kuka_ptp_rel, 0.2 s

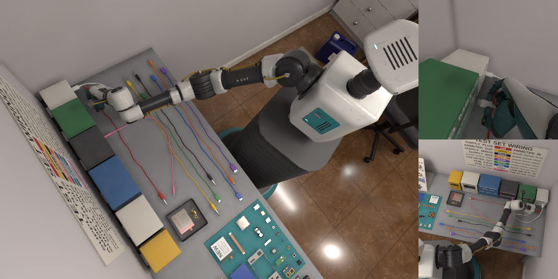R joints 28 41 49 -3 -60 104, 455 -724 34, 39 -13 -91, -32 -95 0, 3, tips 17 35 106, 21 61 108, 7 45 63, -10 43 56, -22 42 51. Torso joints 335. Base. Camera 638 -206 1118, -34 -5 -94, -61 77 18

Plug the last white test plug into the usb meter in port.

PTP_REL {A1 2.70, A2 -0.87, A3 -3.31, A4 -1.51, A5 1.30, A6 -0.66}
GRIP(0.0)
SET_thumb({thumb_x 0.2, thumb_y 0.4, thumb_z -0.1})
SET_index({index_x 0.2, index_y -0.1, index_z 0.0})
